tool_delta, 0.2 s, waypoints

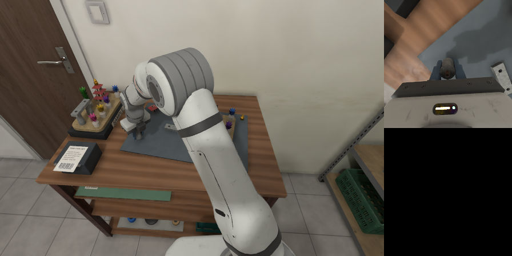R -240 602 558, -15 98 14, 69 0 72, 28. Camera 651, 0 71 71, 100 0 0

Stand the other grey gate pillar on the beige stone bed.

R456527485501500496472
